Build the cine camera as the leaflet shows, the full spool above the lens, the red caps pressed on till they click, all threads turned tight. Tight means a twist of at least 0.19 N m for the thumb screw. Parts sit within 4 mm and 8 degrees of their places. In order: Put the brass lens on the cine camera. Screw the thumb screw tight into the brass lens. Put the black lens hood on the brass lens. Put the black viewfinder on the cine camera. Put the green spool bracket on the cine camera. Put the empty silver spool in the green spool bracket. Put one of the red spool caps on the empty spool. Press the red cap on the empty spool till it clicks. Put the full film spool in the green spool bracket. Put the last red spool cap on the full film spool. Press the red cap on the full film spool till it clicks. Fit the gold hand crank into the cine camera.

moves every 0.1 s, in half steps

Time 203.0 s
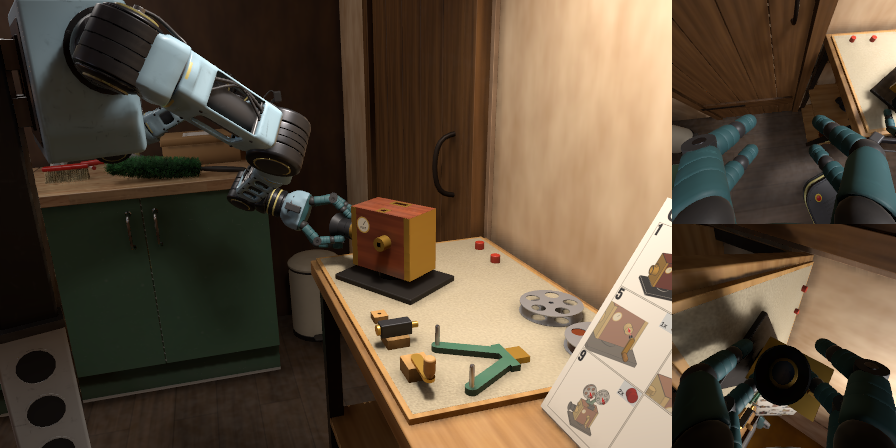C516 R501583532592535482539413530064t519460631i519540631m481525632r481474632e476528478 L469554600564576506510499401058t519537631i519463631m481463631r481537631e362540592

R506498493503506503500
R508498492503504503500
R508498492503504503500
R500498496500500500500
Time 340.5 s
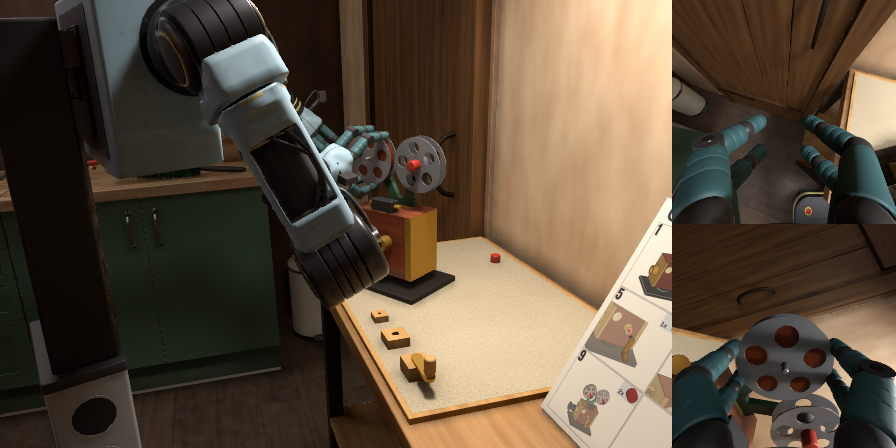C516 R516545516571500571519404481087t519449631i519552631m481553631r481450632e499551404 L495554583555577533552499415037t519527631i519474631m481474631r481526631e391532563

Rt500498500i500502500m500502500r500498500
Rt500496500i500504500m500504500r500496500
Rt500489500i500510500m500511500r500490500
Rt500487500i500512500m500511500r500487499
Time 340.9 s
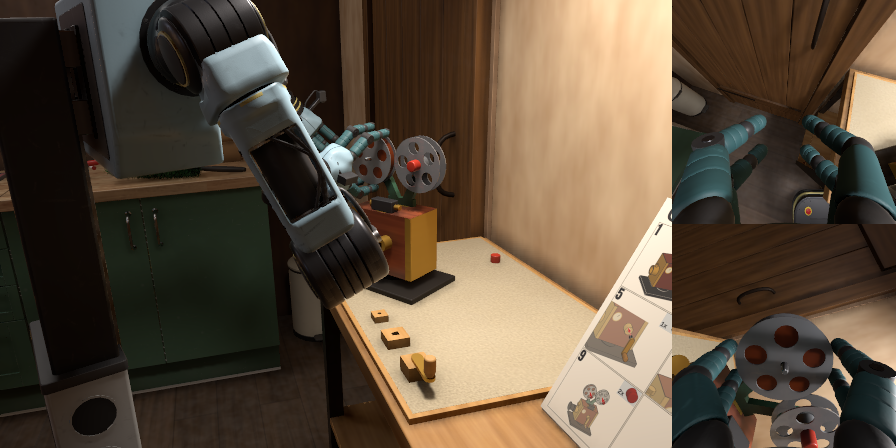C516 R516545516571500571519404481097t519444631i519557631m481557631r481445632e499551404 L495554583555577533552499415037t519527631i519474631m481474631r481526631e391532563

Rt500492500i500507500m500506500r500491499
Rt500498500i500502500m500501500
hold
Rt500501500
R498500494
R493500490
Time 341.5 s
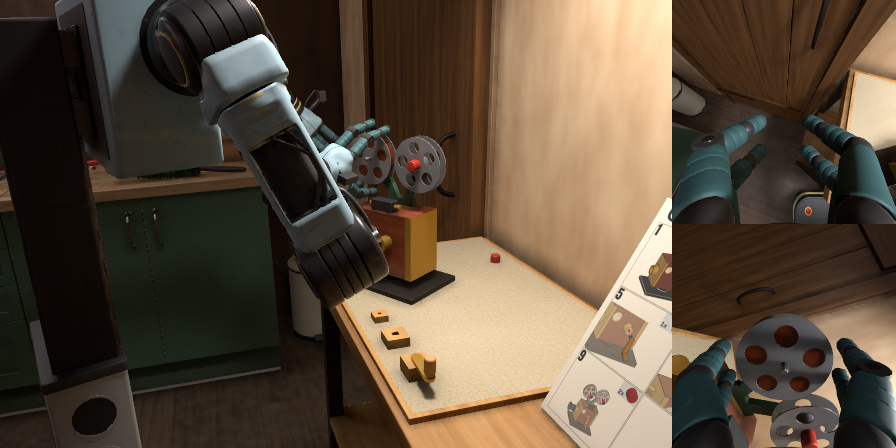C516 R516545516571500571519404481111t519437631i519563632m481563631r481437631e499551404 L495554583555577533552499415037t519527631i519474631m481474631r481526631e391532563

R484500483
R476500473
R469498468
R465498463
